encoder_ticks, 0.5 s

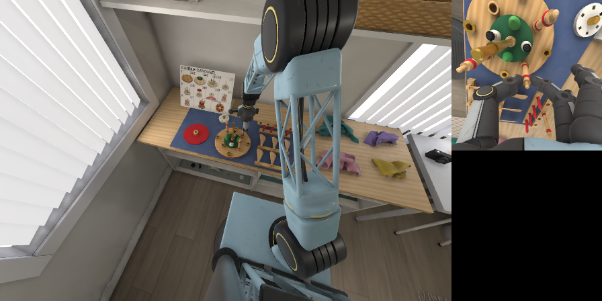R joints -34 36 -11 110 12 32 0, 638 273 153, 5 2 -100, 96 26 6, 10, tips 0 -18 175, 30 94 176, 0 15 178, -30 94 176. Torso joints 524. Base. Camera 5 221 899, 49 13 -86, 26 -96 0
1658,2460,1919,3297,2187,2410,2048,10,0,-18,175,30,94,176,0,15,178,-30,94,176,524,0,0,2048

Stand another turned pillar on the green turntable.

1657,2458,1919,3297,2186,2412,2049,14,0,-21,175,30,94,176,0,18,178,-30,94,176,524,0,0,2048
